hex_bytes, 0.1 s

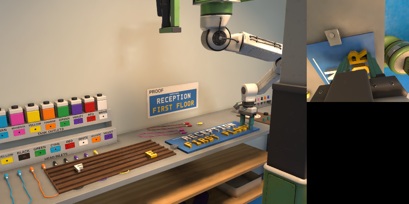R 557 529 1558, 0 100 0, 56 0 -83, 49. Base. Camera 1406, -1 23 97, 100 2 0

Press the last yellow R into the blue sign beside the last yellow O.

800800800800800800525800800800
